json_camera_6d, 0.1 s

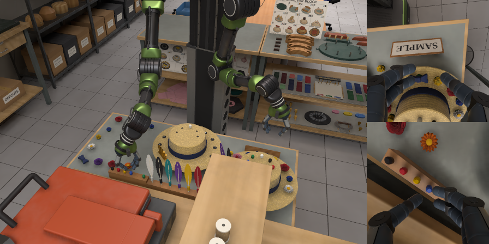R -236 193 1333, 1 78 62, 91 -27 32, 16, tips 0 -17 145, 12 16 147, -12 16 147. L 418 41 1407, 1 78 62, 88 29 -38, 40, tips 0 29 146, 12 -28 146, -12 -28 146. Base. Camera 1086, -1 -78 -62
{"right": {"position": [-0.236, 0.193, 1.333], "rotation": [-0.418, -0.563, 0.713, 0.908, -0.269, 0.320], "gripper": 0.016, "thumb": [0.000, -0.017, 0.145], "index": [0.012, 0.016, 0.147], "middle": [-0.012, 0.016, 0.147]}, "left": {"position": [0.418, 0.041, 1.407], "rotation": [0.479, -0.550, 0.684, 0.878, 0.293, -0.379], "gripper": 0.040, "thumb": [0.000, 0.029, 0.146], "index": [0.012, -0.028, 0.146], "middle": [-0.012, -0.028, 0.146]}, "base": [0.000, 0.000, 0.000]}

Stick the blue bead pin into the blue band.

{"right": {"position": [-0.236, 0.200, 1.339], "rotation": [-0.418, -0.563, 0.712, 0.908, -0.268, 0.321], "gripper": 0.016, "thumb": [0.000, -0.017, 0.145], "index": [0.012, 0.016, 0.146], "middle": [-0.012, 0.016, 0.147]}, "left": {"position": [0.418, 0.042, 1.407], "rotation": [0.479, -0.550, 0.684, 0.878, 0.293, -0.379], "gripper": 0.039, "thumb": [0.000, 0.029, 0.146], "index": [0.012, -0.028, 0.146], "middle": [-0.012, -0.028, 0.147]}, "base": [0.000, 0.000, 0.000]}
